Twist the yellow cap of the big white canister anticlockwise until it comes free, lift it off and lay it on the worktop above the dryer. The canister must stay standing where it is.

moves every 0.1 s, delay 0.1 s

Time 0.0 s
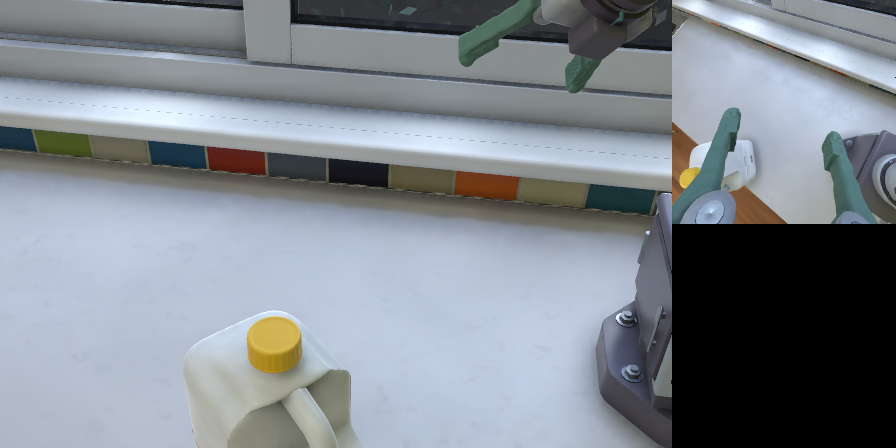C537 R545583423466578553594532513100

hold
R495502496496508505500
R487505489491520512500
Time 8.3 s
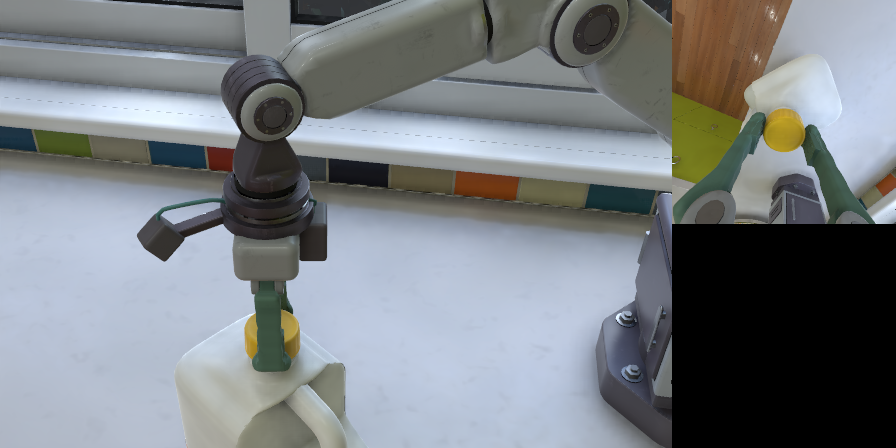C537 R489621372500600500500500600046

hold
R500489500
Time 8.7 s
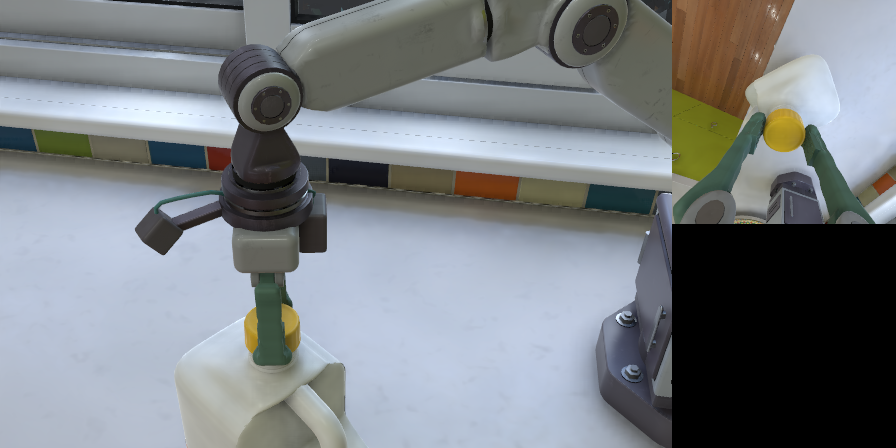C537 R489617372500600500499500600046

R511481524500504500500
R517489535500506500500
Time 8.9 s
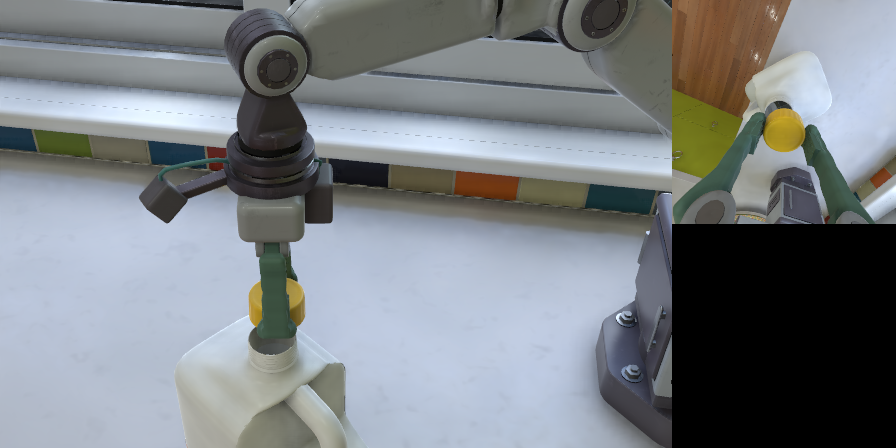C537 R491612376500600500501500600046

R521497543501508500500
R522500546501509500500
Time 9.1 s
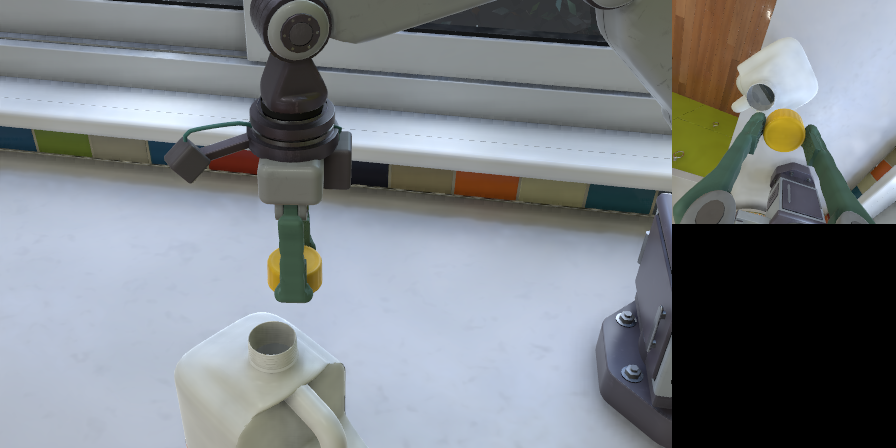C537 R495611384500600499506501600046

R522501547500510499500
R522503545500511499500
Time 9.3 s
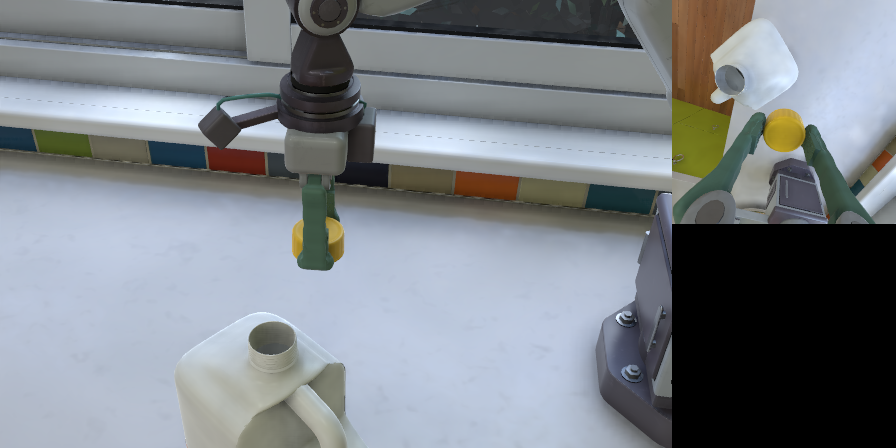C537 R500611394499600499513501599046

R522507545501511500500
R520517543501510500500
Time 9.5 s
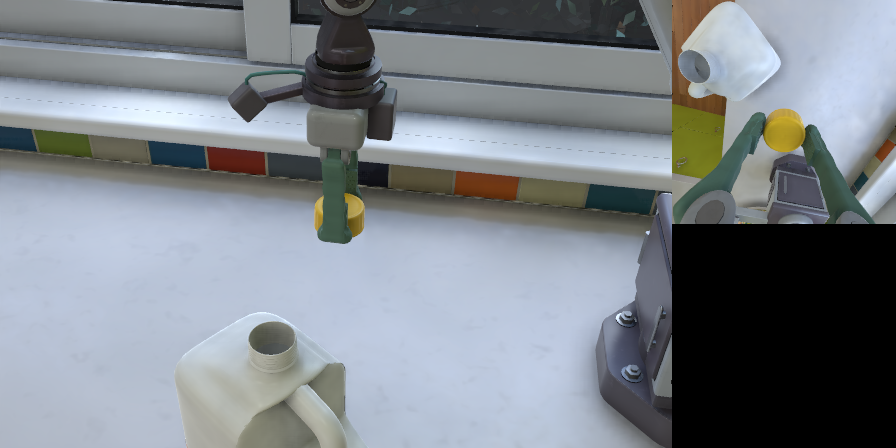C537 R505612404500600499522501598046

R518527538501510499500
R515536531501509499500
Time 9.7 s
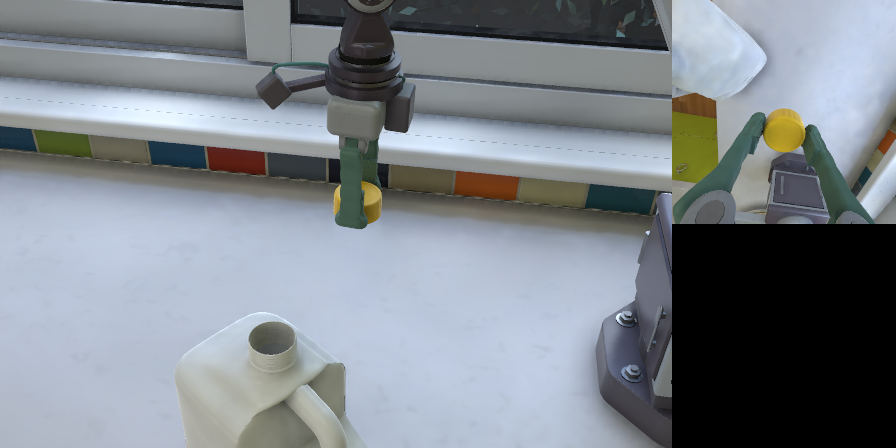C537 R510616414500600499529501596046

R511542524501507500500
R508547517500505500500
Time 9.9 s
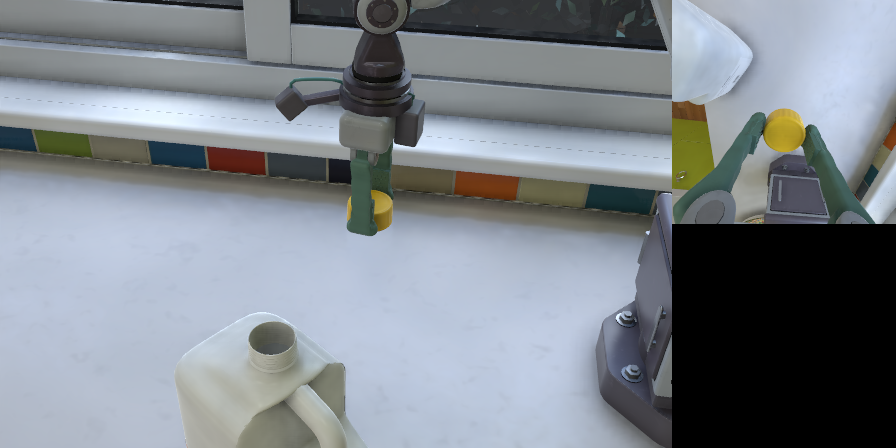C537 R513625420500600500536500593046

R505549512500503500500
R503551508501502500500
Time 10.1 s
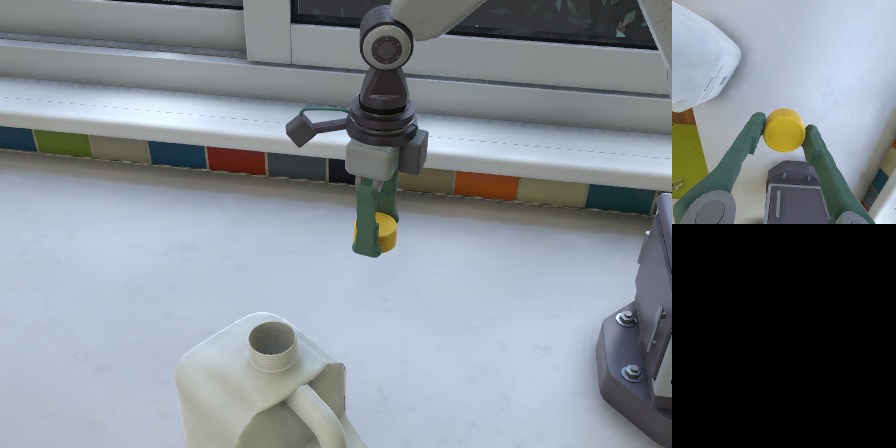C537 R515636423500600499539500592046

R502551505
R501551502
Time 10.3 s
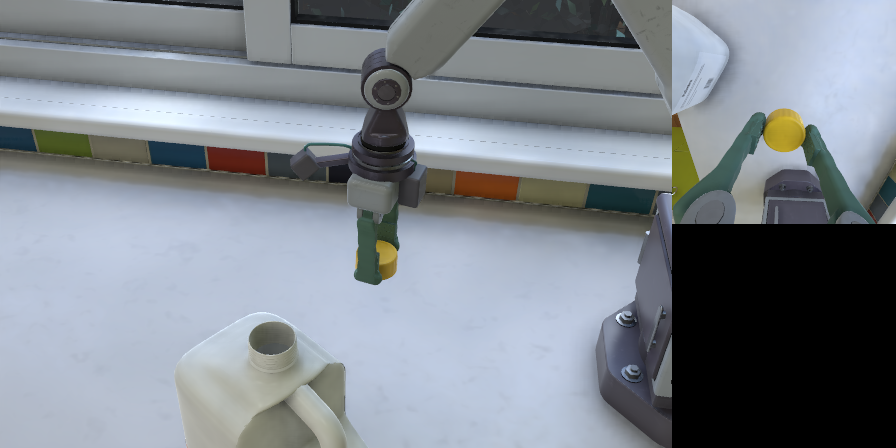C537 R515647424501600500540500592046

R500551501
R499551500500501501500
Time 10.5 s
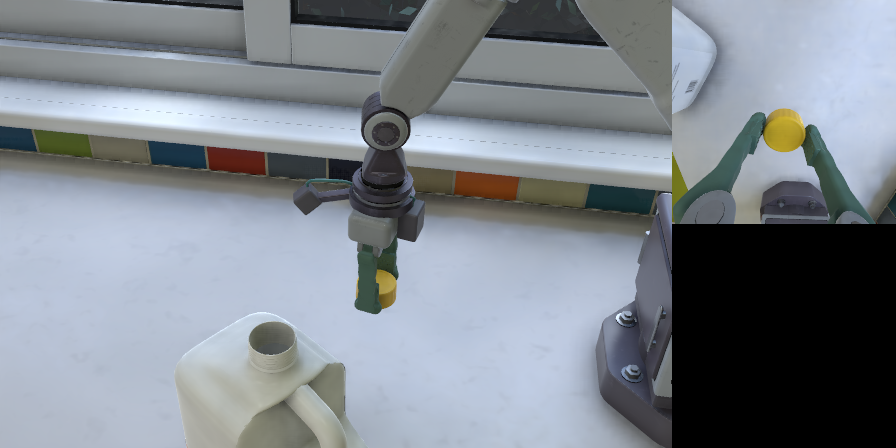C537 R515658425501600500540500592046

R499550500
R500546500
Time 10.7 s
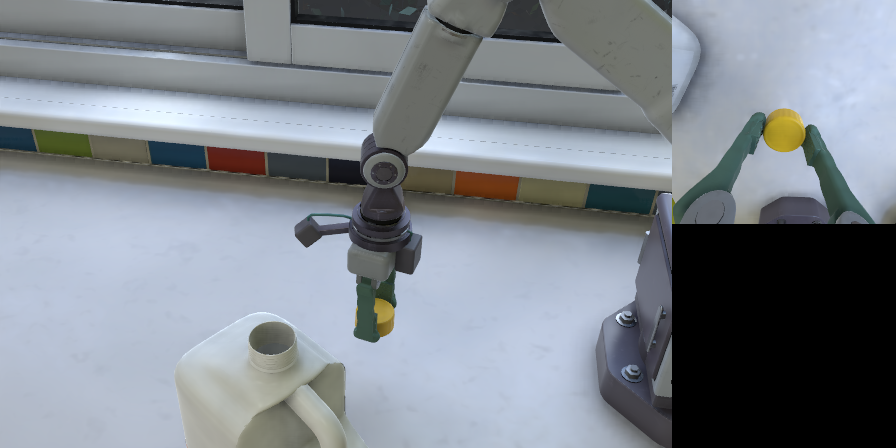C537 R515670425500600500540500592046

R500540500
R500531500
